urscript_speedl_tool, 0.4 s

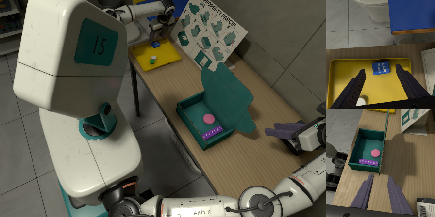R 416 636 323, -31 82 49, 87 4 49, 35. L 3 826 998, -18 95 25, 83 1 56, 75. Base. Camera 891, 4 85 53, 100 -5 0

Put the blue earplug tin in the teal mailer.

speedl(in_tool([0.000, 0.000, 0.000, 0.00, 0.00, 0.00]), a=5) # right
rq_move(185) # right
speedl(in_tool([-0.006, -0.001, 0.106, 0.00, 0.00, 0.00]), a=5) # left
rq_move(120) # left
set_base([0.000, 0.000, 0.000])
